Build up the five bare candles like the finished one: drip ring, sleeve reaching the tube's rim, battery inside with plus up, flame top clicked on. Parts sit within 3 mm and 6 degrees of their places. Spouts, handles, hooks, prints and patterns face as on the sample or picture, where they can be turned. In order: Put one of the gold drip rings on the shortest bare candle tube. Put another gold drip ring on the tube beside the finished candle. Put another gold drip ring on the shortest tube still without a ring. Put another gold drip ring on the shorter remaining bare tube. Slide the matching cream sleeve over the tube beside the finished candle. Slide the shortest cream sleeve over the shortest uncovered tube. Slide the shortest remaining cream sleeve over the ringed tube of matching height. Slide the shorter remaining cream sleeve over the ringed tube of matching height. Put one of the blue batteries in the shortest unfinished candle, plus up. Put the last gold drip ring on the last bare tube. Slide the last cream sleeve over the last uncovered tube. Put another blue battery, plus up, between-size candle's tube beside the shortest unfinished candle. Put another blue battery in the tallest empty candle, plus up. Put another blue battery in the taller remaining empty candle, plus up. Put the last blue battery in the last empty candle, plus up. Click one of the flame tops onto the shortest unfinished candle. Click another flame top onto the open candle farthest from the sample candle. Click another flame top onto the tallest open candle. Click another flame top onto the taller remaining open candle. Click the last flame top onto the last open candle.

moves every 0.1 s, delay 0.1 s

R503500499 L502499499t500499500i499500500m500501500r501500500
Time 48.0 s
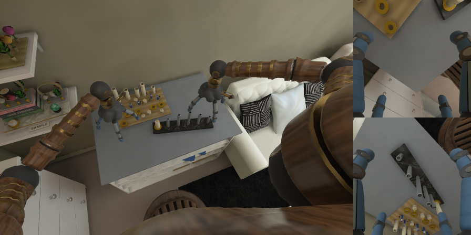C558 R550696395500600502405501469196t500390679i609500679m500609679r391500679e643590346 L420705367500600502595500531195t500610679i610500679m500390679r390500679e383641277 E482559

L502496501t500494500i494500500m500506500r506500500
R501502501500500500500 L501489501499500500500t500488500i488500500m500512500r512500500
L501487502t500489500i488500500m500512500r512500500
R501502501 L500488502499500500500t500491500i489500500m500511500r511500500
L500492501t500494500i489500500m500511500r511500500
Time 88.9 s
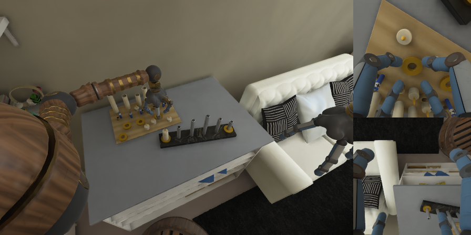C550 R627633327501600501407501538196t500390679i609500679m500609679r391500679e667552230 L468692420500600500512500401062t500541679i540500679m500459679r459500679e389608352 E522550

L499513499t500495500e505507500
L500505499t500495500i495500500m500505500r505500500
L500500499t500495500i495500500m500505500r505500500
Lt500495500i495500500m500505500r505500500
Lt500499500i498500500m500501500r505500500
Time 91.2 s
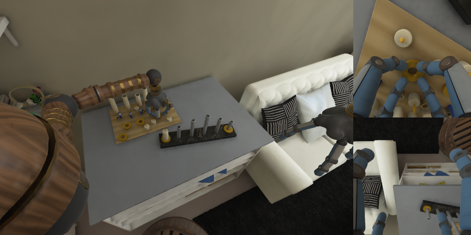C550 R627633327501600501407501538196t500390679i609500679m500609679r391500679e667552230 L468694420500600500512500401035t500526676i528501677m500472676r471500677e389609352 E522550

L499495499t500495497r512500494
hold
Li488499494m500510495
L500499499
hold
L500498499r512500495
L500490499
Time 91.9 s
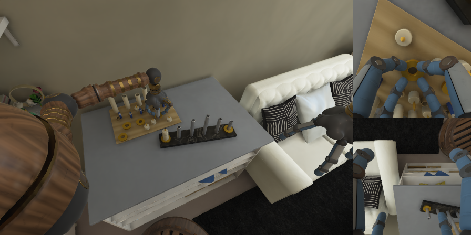C550 R627633327501600501407501538196t500390679i609500679m500609679r391500679e667552230 L468692420500600500512500401035t500527676i528500677m500473676r471500677e388609352 E522550

L501479497t500495498
L504466492500501500500e497484505
L509458487500503500500e497480507
L515459479500507500500e500483507
L521466472499512500500e502485507
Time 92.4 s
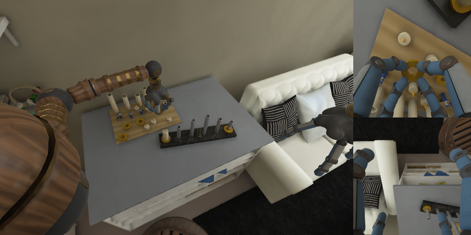C550 R627633327501600501407501538196t500390679i609500679m500609679r391500679e667552230 L471677416500600501508501400035t500527677i528500677m500473676r471501677e386601354 E522550

L522474471499515500500e504488507
L521482472499516500500e506492507
L521487473499517500500e508494507
L520490474499517500500e509495507
L519491474500517500500e509496507
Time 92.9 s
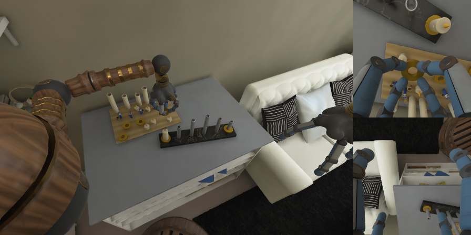C550 R627633327501600501407501538196t500390679i609500679m500609679r391500679e667552231 L483665400500600500478500402035t500527677i528500677m500473676r471501677e388596357 E522550

L519492473500517500500e509496507
L520492472499517500500e512497508
L522492470499516500500e514497509
L522495470499513499500e514499508
L520499472499510499500
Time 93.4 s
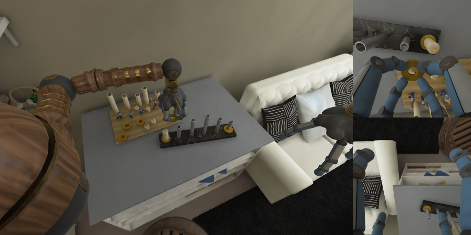C550 R627633327501600501407501538196t500390679i609500679m500609679r391500679e667552231 L493661386499600500451500413035t500527677i528500677m500473676r471501677e392594360 E522550

L514503480500506500500
L507506489
L503504495
hold
hold
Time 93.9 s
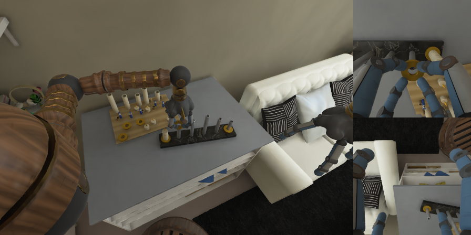C550 R627633327501600501407501538196t500390679i609500679m500609679r391500679e667552231 L500663377500600500442500418035t500527677i528500677m500473676r471501677e397596362 E522550

hold
hold
hold
L498500500
hold
hold
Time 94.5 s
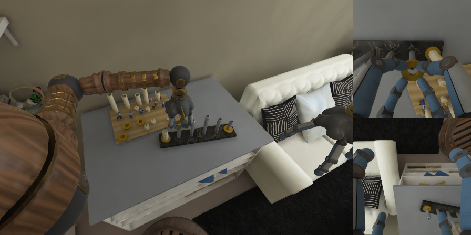C550 R627633327501600501407501538196t500390679i609500679m500609679r391500679e667552231 L500663378500600500442500418035t500527677i528500677m500473676r471501677e397596362 E522550

hold
L500504499
L501509498
L500510498
L499510499
L499515500
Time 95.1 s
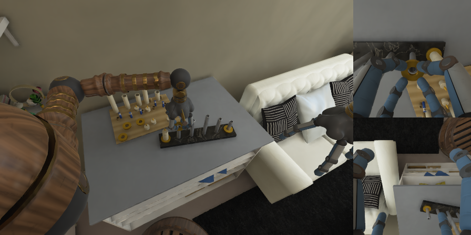C550 R627633327501600501407501538196t500390679i609500679m500609679r391500679e667552231 L500666377500600500442500418035t500527677i528500677m500473676r471501677e397598362 E522550

L499522499e502510498
L499531499e502514496
L499538500e503517495
L499535499
L499528499i489499495m500509496r511499495
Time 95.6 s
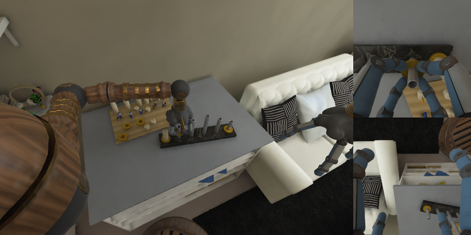C550 R627633327501600501407501538196t500390679i609500679m500609679r391500679e667552231 L500682378500600500443500418035t500527677i528501677m500473676r471501677e398604360 E522550

L499519499t500499499i494499497m500504498r506499497
L499511499t500507501i504499500m500495501r497499500
L500504499t500512502i511500501m500488502r490499501
Lt500512502i512500502m500487503r488499502
Li509500502m500491502
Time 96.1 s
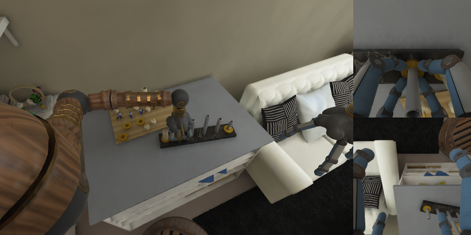C550 R627633327501600501407501538196t500390679i609500679m500609679r391500679e667552231 L500691378500600500442500418050t500536678i534500677m500466677r466500678e398610358 E522550

Lr496500501
L499498499t500502500i502500500m500497500r498500500
L499490499m500498500
L499479500i501500500
L499466500e499483507
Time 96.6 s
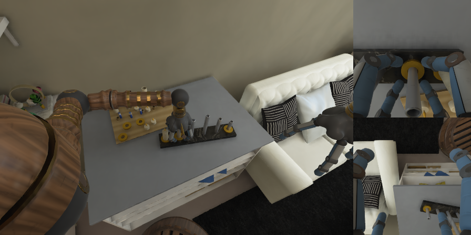C550 R627633327501600501407501538196t500390679i609500679m500609679r391500679e667552231 L500688377500600500442500418062t500541678i541500678m500459679r459500679e398608358 E522550

L499456499e499477509
L498451499e499477508
L493452500e495476506
L481458500e485479499
L468467499e474482491
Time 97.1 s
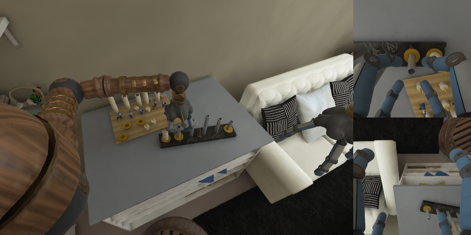C550 R627633327501600501407501538196t500390679i609500679m500609679r391500679e667552231 L499666378500600501442501418063t500541678i541500679m500459679r459500679e395597361 E522550

L456482500e465488482
L450497500499501500500e461495475
L449507500
L450512500
L451513500
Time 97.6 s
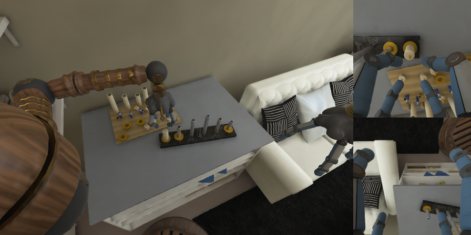C550 R627633327501600501407501538196t500390679i609500679m500609679r391500679e667552231 L473660378501600500442500419063t500541678i541500679m500459679r459500679e371593345 E522550

L452513500500501501500e469500468
L452514500e471498468
L451514500e473500466
L451513500500501500500e475500465
L452513500e478500466
